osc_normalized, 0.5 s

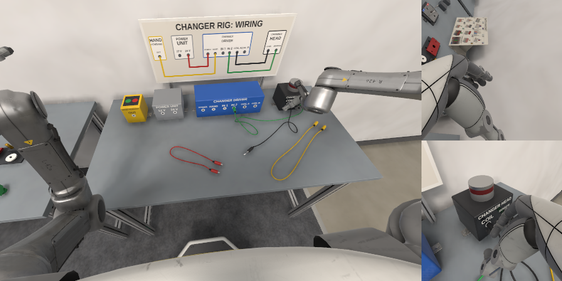R 683 -442 97, 47 33 -82, 52 -86 -5, 11, tips 17 32 122, 18 70 123, 7 47 80, -11 43 71. L 557 450 441, 100 -6 5, -8 -95 31, 104, tips 9 10 133, 25 -112 135, 7 -113 135, -11 -113 131. Base. Head -7 53. Camera 129 -10 627, 60 -7 -80, -12 -99 0

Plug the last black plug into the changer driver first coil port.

[-0.190, 0.228, 0.016, 0.078, -0.092, 0.555, 0.79, 0.000, 0.000, 0.000, 0.000, 0.000, 0.000, 0.000, 0.000, 0.000, 0.000, 0.000, 0.000, 0.000, 0.000, 0.000, 0.000, 0.000, 0.000, -1.00, 0.000, 0.000, 0.000, 0.000, 0.000, 0.000, 0.000, 0.000, 0.000, 0.000, 0.000, 0.000, 0.000, 0.000, 0.000, 0.000, 0.000]
